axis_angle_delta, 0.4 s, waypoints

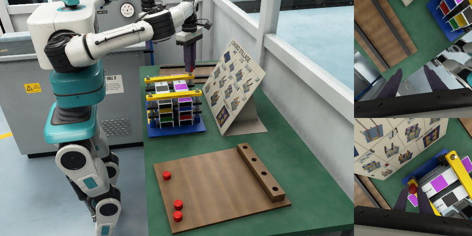R 510 14 1016, 0 0 -100, -75 -66 0, 25. L 380 320 1037, 0 0 -100, -56 -83 0, 68. Base. Camera 232 -1161 1539, 15 83 -55, 98 -20 -4

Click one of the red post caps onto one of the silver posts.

right position: 0.1 0.0 -1.0; rotation: 0.50 -0.75 -0.43 0.1; gripper: 0.0
left position: 0.0 0.0 0.0
base: 0.0 0.0 0.0
